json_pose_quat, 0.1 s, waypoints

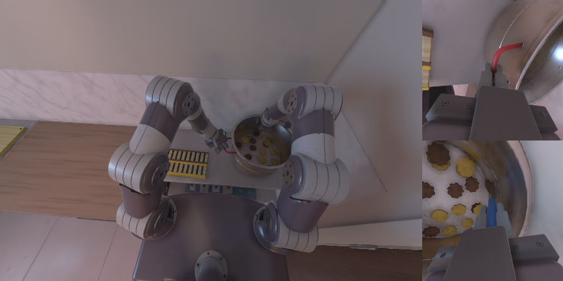R 559 -234 960, 40 -8 -91, 91 -9 41, 18. L 422 -30 947, 11 -49 -87, 17 -85 50, 9. Base. Camera 13 6 1616, 55 5 -84, 9 -100 0
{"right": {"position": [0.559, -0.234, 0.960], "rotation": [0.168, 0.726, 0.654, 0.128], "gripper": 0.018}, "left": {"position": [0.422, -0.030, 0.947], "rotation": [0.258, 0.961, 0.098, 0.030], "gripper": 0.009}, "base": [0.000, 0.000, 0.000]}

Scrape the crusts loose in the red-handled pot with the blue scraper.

{"right": {"position": [0.561, -0.234, 0.950], "rotation": [0.170, 0.728, 0.651, 0.133], "gripper": 0.000}, "left": {"position": [0.422, -0.030, 0.948], "rotation": [0.254, 0.962, 0.099, 0.029], "gripper": 0.000}, "base": [0.001, 0.001, 0.000]}
